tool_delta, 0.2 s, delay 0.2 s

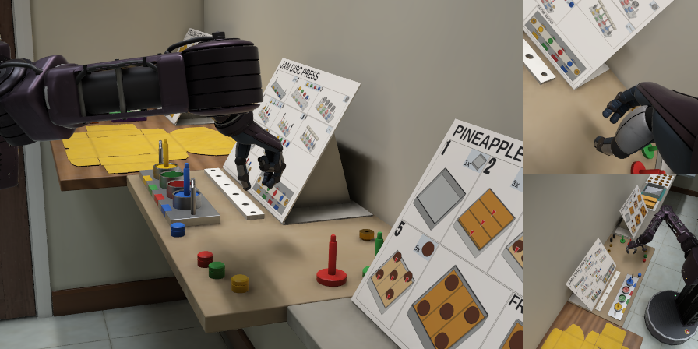R -2 345 1174, 0 100 1, 86 0 51, 28, tips 13 19 104, 20 59 105, 5 59 105, -8 34 55, -18 33 50. Base. Camera 463, 0 27 96, 100 -1 0

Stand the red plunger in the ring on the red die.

R392516500500499503501t500500500i500501500m500500500r500500500l500500500 B500500500
